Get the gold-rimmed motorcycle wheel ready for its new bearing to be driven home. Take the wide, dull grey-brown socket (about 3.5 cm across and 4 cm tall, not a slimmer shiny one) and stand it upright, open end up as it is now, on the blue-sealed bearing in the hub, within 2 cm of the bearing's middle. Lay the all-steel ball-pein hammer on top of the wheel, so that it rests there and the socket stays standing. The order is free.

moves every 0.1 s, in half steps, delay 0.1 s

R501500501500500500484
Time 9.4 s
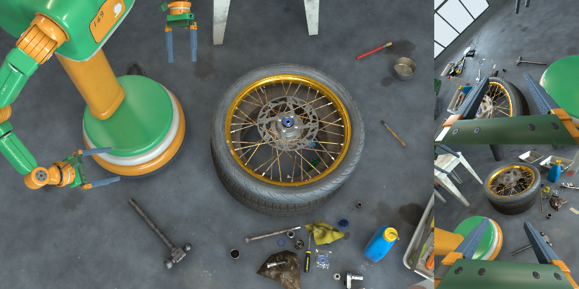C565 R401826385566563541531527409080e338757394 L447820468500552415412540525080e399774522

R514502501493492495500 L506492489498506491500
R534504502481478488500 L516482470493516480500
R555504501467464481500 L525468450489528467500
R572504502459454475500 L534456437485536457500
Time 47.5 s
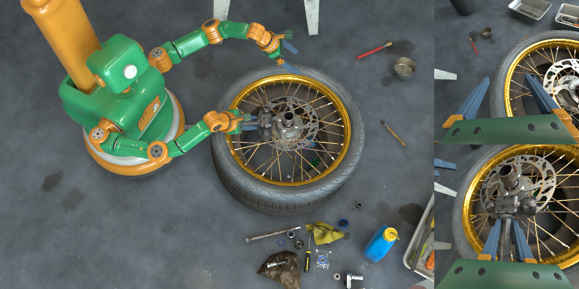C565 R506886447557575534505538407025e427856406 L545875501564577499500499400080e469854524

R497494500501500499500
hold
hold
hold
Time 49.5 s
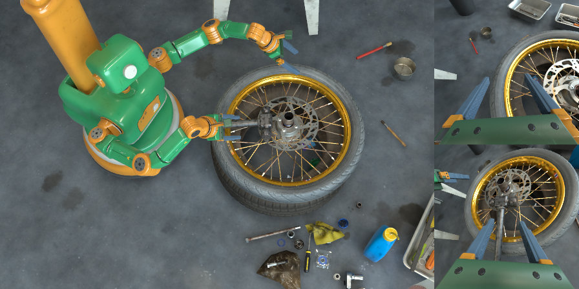C565 R491864431558574534505538408056e419848392 L545875501564577499500499400080e469854524

hold
hold
hold
hold
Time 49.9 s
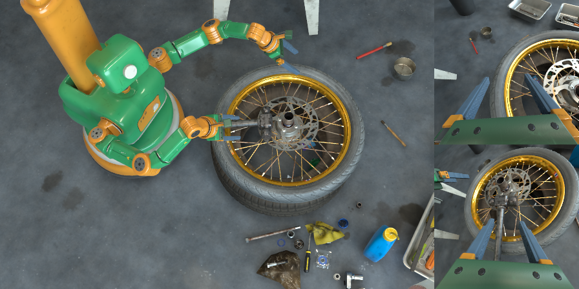C565 R491864431557575534505538408056e419848392 L545875501564577499500499400080e469854524

R497500500
hold
hold
hold
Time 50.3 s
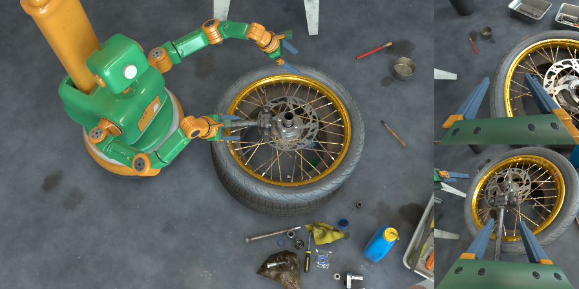C565 R491864431557575534505538408056e419848392 L545875501564577499500499400080e469854524

done
